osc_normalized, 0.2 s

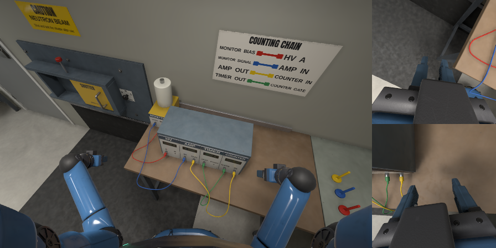R 364 -370 173, 41 -5 -91, -13 -99 -1, 70. L 478 426 105, 50 -1 -86, -1 -100 0, 26. Base. Head 0 52. Camera 97 -14 876, 62 1 -79, 0 -100 -1

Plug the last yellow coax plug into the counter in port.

[-0.106, -0.211, 0.121, 0.008, -0.048, 0.076, -0.49, 0.000, 0.000, 0.000, 0.000, 0.000, 0.000, 0.46, 0.000, 0.000, 0.000, 0.000, 0.000]
